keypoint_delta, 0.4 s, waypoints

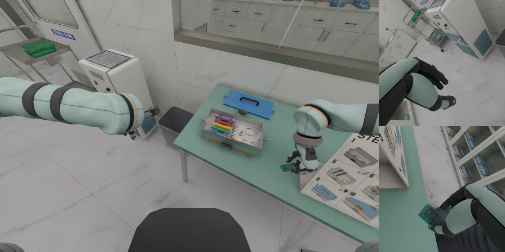R 369 445 171, -3 99 13, 16 14 -98, 11, tips 12 23 104, 12 57 106, 6 37 59. L -204 356 247, 0 100 -1, 76 0 -65, 24, tips 12 -21 105, 18 -57 105, 4 -57 105. Base. Head 0 44. Camera 582, 0 78 62, 100 0 0

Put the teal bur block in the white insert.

R491494532480501478494498507t501503499i501496499m500500500 L500500499497499504504499498t500500500i500500500m500500500 B500500500
